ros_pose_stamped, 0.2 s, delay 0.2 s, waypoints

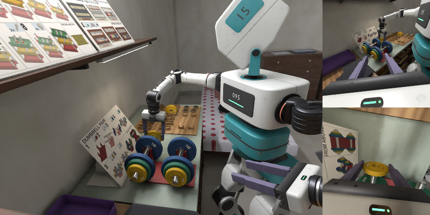R 472 -296 103, 9 -5 -99, -87 49 -11, 93. L 325 285 285, 36 -88 -30, -93 -38 0, 64. Base. Camera 638 640 695, -22 -89 -40, -96 28 -10
right_pose: {position: {x: 0.4717, y: -0.2957, z: 0.1028}, orientation: {x: -0.504, y: 0.862, z: -0.046, w: 0.026}}
right_gripper: {position: 0.0931}
left_pose: {position: {x: 0.3249, y: 0.2849, z: 0.2849}, orientation: {x: 0.671, y: -0.449, z: 0.489, w: 0.329}}
left_gripper: {position: 0.0638}
base: {forward: 0.0000, left: 0.0000, turn_left: 0.000}

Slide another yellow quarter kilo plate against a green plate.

right_pose: {position: {x: 0.4715, y: -0.2962, z: 0.1039}, orientation: {x: -0.505, y: 0.862, z: -0.046, w: 0.027}}
right_gripper: {position: 0.0791}
left_pose: {position: {x: 0.3248, y: 0.2851, z: 0.2848}, orientation: {x: 0.671, y: -0.449, z: 0.489, w: 0.329}}
base: {forward: 0.0000, left: -0.0001, turn_left: 0.000}
